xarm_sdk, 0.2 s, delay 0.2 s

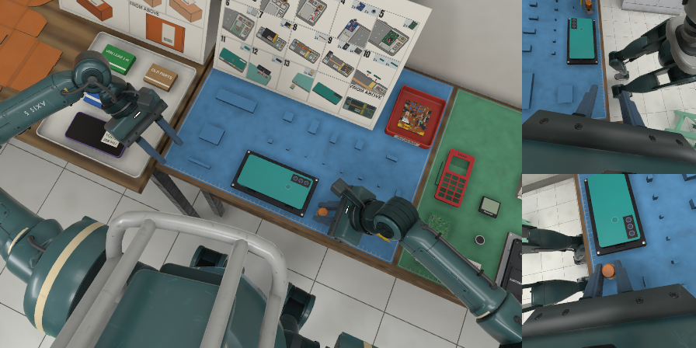R 350 -100 31, 0 56 -83, 100 -1 0, 20. L 325 239 131, -18 -62 -77, -96 27 0, 40. Base. Camera 128 -62 949, 26 12 -96, 40 -92 -1
right.set_servo_cartesian([350.4, -100.0, 30.7, -179.9, -33.7, 89.6])
right.set_gripper_position(158)
left.set_servo_cartesian([325.0, 238.8, 131.1, 179.7, -40.1, -105.5])
left.set_gripper_position(310)
base.move(0.0, 0.0, 0.0)

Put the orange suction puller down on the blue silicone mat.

right.set_servo_cartesian([350.8, -100.2, 21.1, -179.9, -33.7, 89.5])
right.set_gripper_position(0)
left.set_servo_cartesian([325.0, 238.8, 131.0, 179.7, -40.1, -105.5])
